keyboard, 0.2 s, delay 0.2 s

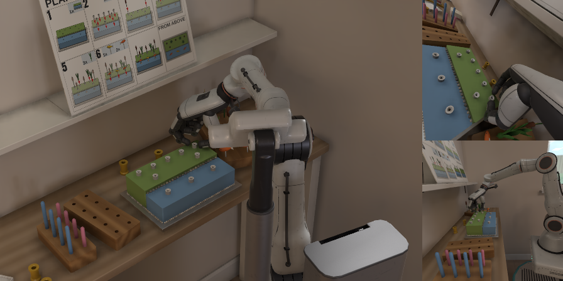R -51 1213 1672, -7 100 0, -98 -6 20, 8, tips 25 45 155, 25 88 156, 9 61 104, -14 56 91, -30 55 83. Base. Camera 1292, 0 58 81, 100 0 0

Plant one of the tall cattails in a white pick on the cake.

> d9 r11 w1 i1 e3 j2
